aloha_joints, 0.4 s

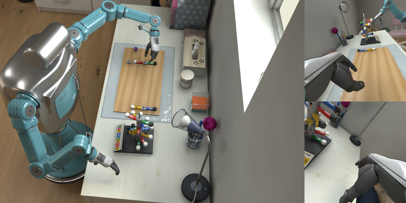R joints 29 27 -8 128 23 -103 22, 492 -263 118, 0 0 -100, 100 0 0, 96, tips 15 -12 123, 21 106 124, 4 106 125. L joints 82 82 -82 71 136 -77 -55, 433 474 130, -28 -32 -91, -74 67 -1, 22, tips 15 -21 125, 15 -73 126, 7 -43 74. Torso joints 237. Base. Camera 877 -816 1630, -17 54 -82, 94 34 3
[1.430, 1.425, -1.437, 1.236, 2.376, -1.337, -0.957, 0.23, 0.015, -0.021, 0.125, 0.015, -0.073, 0.126, 0.007, -0.043, 0.074, 0.514, 0.465, -0.133, 2.229, 0.401, -1.797, 0.387, 1.00, 0.015, -0.012, 0.123, 0.021, 0.106, 0.124, 0.004, 0.106, 0.125, 0.237, 0.000, 0.000, 0.000]

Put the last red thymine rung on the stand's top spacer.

[1.385, 1.367, -1.597, 0.945, 2.522, -1.391, -1.249, 0.23, 0.016, -0.020, 0.125, 0.015, -0.073, 0.126, 0.007, -0.043, 0.073, 0.513, 0.465, -0.133, 2.229, 0.400, -1.796, 0.386, 1.00, 0.015, -0.012, 0.123, 0.021, 0.106, 0.124, 0.004, 0.106, 0.125, 0.237, 0.000, 0.000, 0.000]
